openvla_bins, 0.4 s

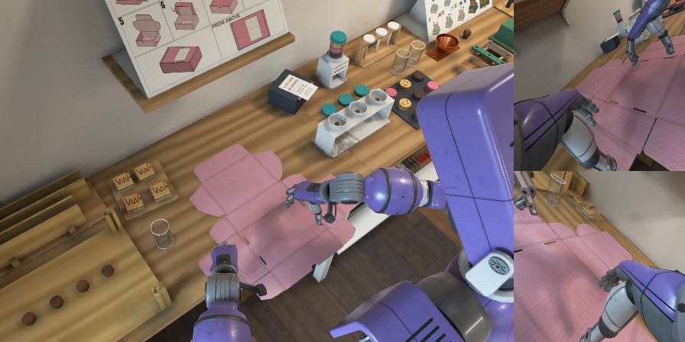R 135 116 1260, 1 59 81, -80 -48 36, 84, tips 15 -3 125, 21 98 126, 4 95 126, -12 94 122. L -65 255 1142, 2 48 88, 12 87 -48, 73, tips 15 -5 125, 21 -106 124, 4 -81 125, -12 -82 122. Base. Camera 1121, 2 -59 -81

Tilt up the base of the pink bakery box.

111 147 124 129 117 120 174 128 136 128 128 124 128 128 126 128 128 128 128 145 138 117 160 176 181 167 128 126 128 128 135 130 128 129 128 128 129 128 128 128 128
